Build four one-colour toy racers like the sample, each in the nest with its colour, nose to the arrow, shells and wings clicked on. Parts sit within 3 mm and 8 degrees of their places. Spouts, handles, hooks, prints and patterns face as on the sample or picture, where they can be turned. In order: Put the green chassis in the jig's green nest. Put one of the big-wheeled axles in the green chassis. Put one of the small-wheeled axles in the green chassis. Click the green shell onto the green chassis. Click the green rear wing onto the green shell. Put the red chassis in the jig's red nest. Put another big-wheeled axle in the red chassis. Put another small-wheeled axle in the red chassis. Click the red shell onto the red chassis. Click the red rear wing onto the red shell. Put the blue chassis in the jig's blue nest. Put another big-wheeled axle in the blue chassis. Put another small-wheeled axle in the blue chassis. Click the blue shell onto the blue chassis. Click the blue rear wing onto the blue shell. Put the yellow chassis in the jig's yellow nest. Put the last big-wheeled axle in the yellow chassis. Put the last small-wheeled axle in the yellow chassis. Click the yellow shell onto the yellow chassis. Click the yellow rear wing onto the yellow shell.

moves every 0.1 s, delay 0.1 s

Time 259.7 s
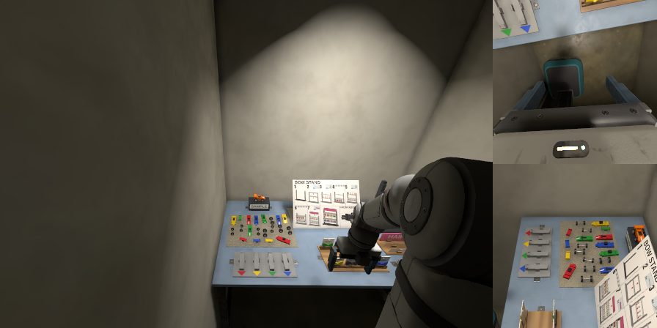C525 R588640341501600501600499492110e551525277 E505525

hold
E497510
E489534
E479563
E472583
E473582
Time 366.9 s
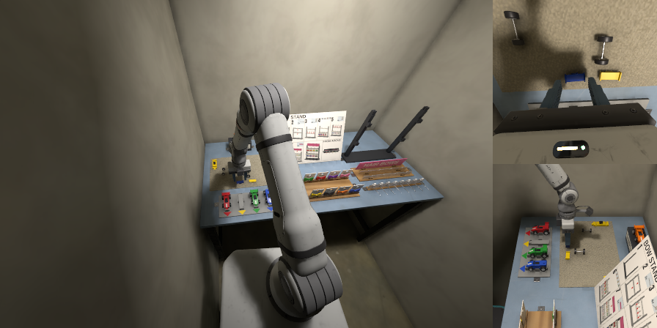C548 R492682388500600500599500516047e511548337 E497548

R501518501
R500512501500500500481
R500506499
R500503499
hold
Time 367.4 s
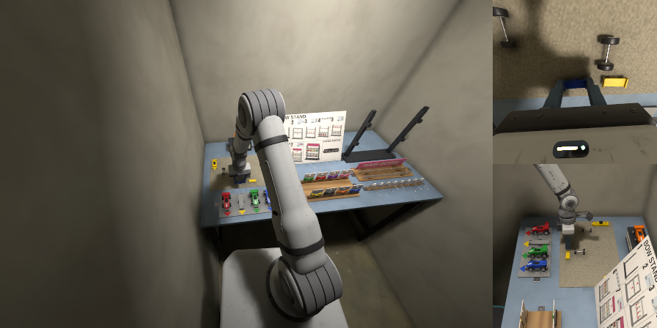C548 R492688389500600500599500516040e510552340 E497548

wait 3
R501498499
R503493498
R511482495
R521471490
R535465482500501501500
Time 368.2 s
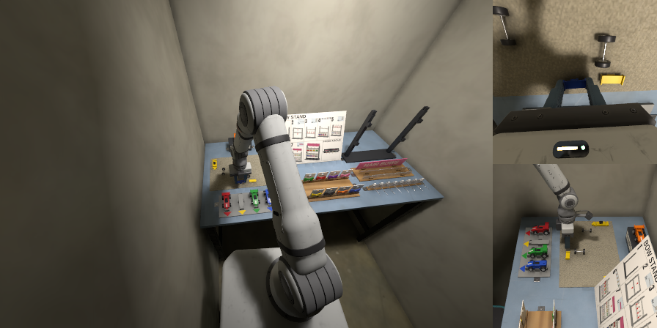C548 R494685388500600500599500516039e512549338 E497548

R545465477500502500500
R550475475
R550487475499502499500
R547500476
R542508479
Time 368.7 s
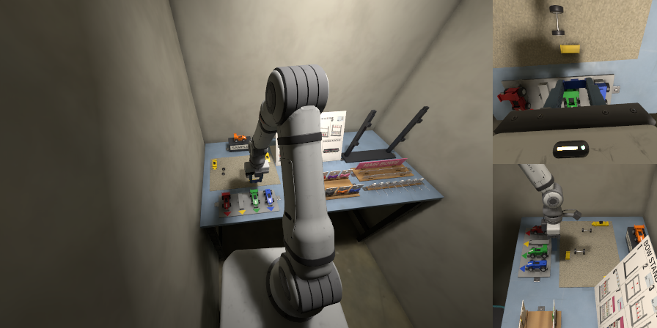C548 R516672377500600500599500514039e525535327 E497548

R530513484500501500500
R517513491
R506510497
R501506500
R500502500
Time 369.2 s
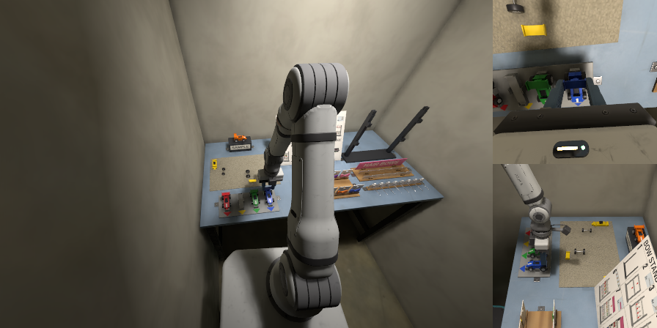C548 R529677370500600500599500512039e532535328 E497548

hold
hold
hold
R500502500
R500504500
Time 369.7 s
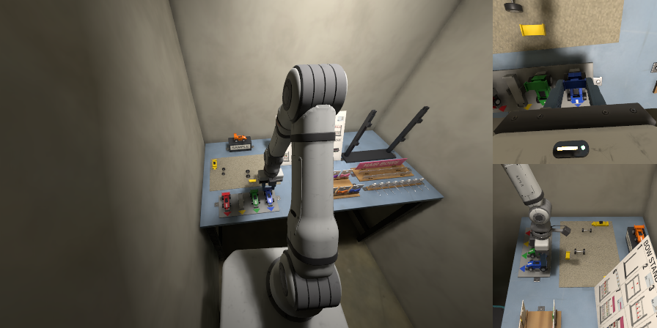C548 R529677370500600500599500512039e532536328 E497548

R500505500
R500506500
R500507499
R500508499
R500510499
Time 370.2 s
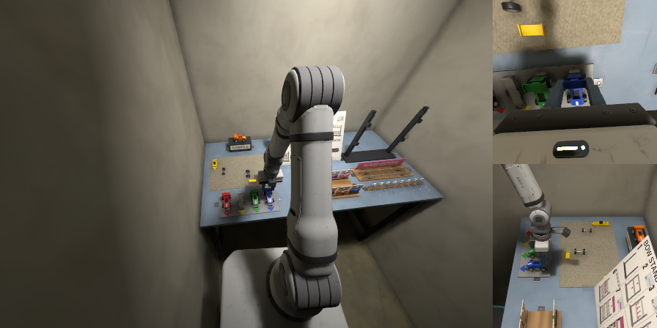C548 R529679371500600501599500512039e532537330 E497548

R500512499
hold
hold
R500507499
R500503499500500500510
